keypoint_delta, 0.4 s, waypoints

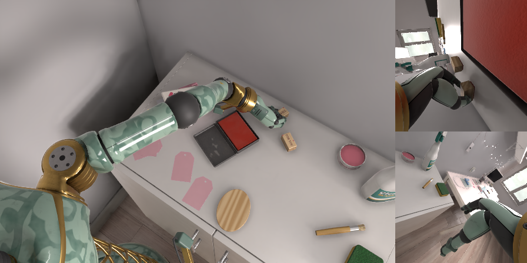R 28 693 16, 0 100 0, 98 0 -19, 81, tips 13 -10 103, 18 89 104, 3 90 105. L 170 900 483, 61 67 43, -57 0 82, 9, tips 13 -24 104, 13 -55 105, 5 -36 58. Camera 922, -5 90 44, 100 6 0

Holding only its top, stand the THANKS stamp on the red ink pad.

R500500500500500500500500500 L471464489505499493495499508t501484495i502516495m500500497
